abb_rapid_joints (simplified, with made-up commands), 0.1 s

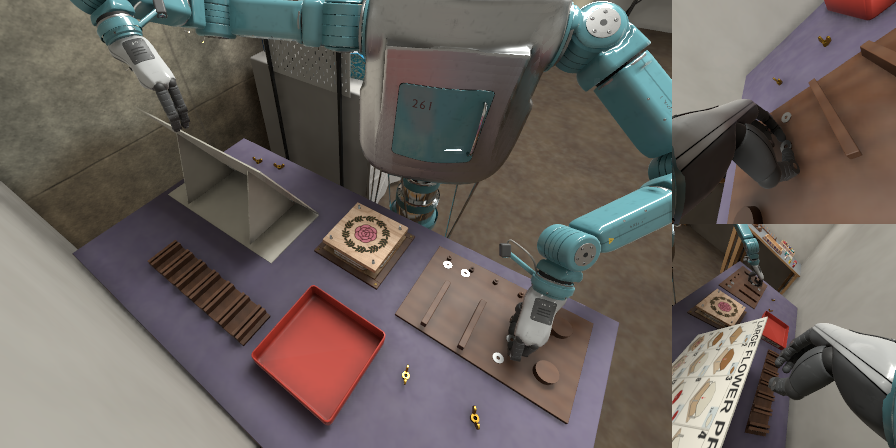R joints 115 93 -82 91 119 -92 -48, 380 -491 324, 0 0 -100, 61 79 0, 19, tips 15 30 124, 21 64 126, 4 64 125. L joints 59 48 -78 103 29 -57 60, 524 210 -4, 0 0 -100, -99 13 0, 6, tips 18 -31 107, 18 -61 108, 6 -43 68. Torso joints 301. Base. Camera 830 -54 656, -61 -18 -77, -25 97 -3
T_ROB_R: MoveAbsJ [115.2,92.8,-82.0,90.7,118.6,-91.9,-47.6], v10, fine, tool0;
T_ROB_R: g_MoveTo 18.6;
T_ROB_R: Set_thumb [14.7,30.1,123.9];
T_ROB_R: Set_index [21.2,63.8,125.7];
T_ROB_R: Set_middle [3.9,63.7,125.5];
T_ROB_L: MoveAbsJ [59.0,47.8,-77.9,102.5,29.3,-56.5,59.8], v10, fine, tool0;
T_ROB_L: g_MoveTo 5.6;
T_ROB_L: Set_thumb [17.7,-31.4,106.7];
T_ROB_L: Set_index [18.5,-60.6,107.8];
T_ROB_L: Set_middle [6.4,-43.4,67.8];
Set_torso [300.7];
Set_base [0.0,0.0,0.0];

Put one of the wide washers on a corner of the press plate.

T_ROB_R: g_MoveTo 18.9;
T_ROB_R: Set_thumb [14.4,29.7,124.0];
T_ROB_R: Set_index [21.2,63.6,125.6];
T_ROB_R: Set_middle [3.9,63.6,125.4];
T_ROB_L: MoveAbsJ [60.5,48.8,-77.1,105.0,31.2,-58.8,59.1], v100, fine, tool0;
T_ROB_L: g_MoveTo 0.0;
T_ROB_L: Set_thumb [18.1,-34.1,105.3];
T_ROB_L: Set_index [19.1,-56.6,106.3];
T_ROB_L: Set_middle [6.4,-43.4,65.2];
